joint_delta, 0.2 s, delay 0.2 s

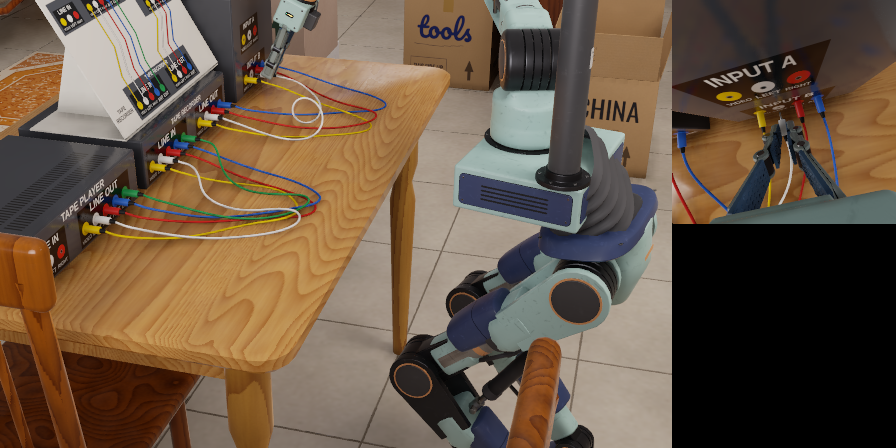R joints 62 77 87 82 -80 64 9, 681 -178 813, 41 9 -91, 22 -98 0, 11. Torso joints 213. Base. Camera -494 1634 1571, 43 -77 -47, -88 -48 -1

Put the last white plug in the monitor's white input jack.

R490499496491496493510495 B500500500
